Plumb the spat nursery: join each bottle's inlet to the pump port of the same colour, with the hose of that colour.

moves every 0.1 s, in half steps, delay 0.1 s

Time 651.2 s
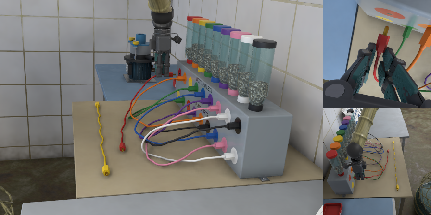C518 R506591628505600501524500403016e473467532

hold
R504500503
R507500505500502500500
R509498508
R509496508
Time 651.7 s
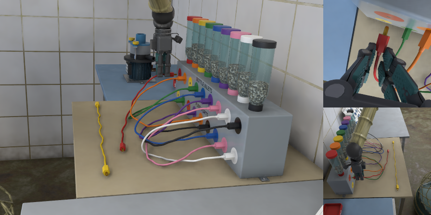C518 R507590629505600501523500403016e473467533

R509498506
R510498504
R510500504
R510500504
R510500504
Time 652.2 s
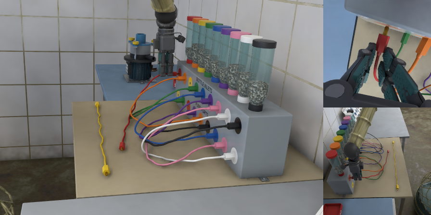C518 R510590630505600501523500403016e473468534

R512498504
R516500503e502512498
R520500503e502512498
R522498504500500498500e502510502
R524498502
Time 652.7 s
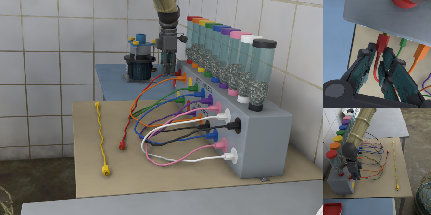C518 R512590631504600501523500403016e473471534

R530498503
R534498504
hold
hold
hold
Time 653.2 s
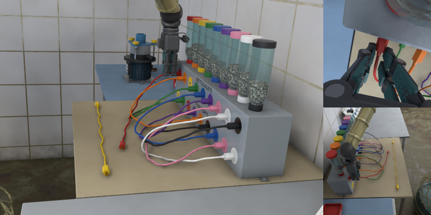C518 R514590631503600500523500403016e473473535

R516500503
R508502501
R506502501
R504500501501500496513
hold
hold
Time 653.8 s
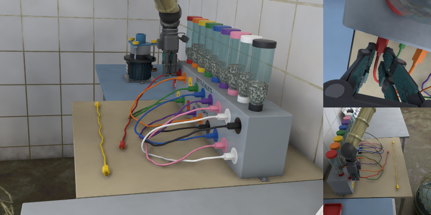C518 R514590631506600501523500403023e473471535

hold
R496496497
R488482496
R479466493500502500500
R461460477500508500500e500450474
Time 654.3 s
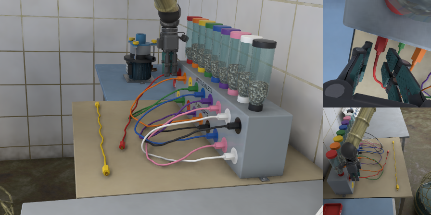C518 R513589631506600501523500403030e472469534

R448464459500516502500e501442458
R455480438500526502500e502444454
R468494426500534500500e502452452
R472504421500538502500
R472504421500538502500
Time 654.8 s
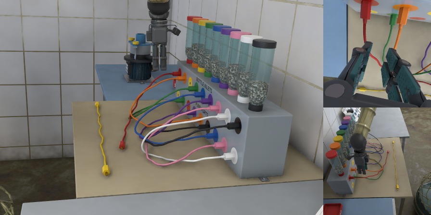C518 R503582618507600500504500400030e472454524

R474506421498538502500
R472508421498538502500e496464461
R474510421500538500500e497468459
R474512421500538500540e496470465
R474512423498538502500e493470470
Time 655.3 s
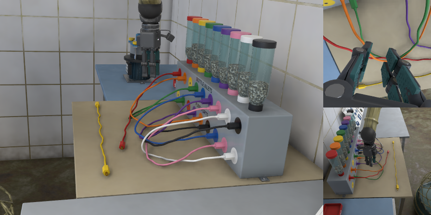C518 R496583599506600499472500404030e471443513

R474514423498538502500e492472472
R474514423500538500500e492472474
R474514423500538500500e492474476
R474516423498538502500e493478479
R474516423498538502500e493480481
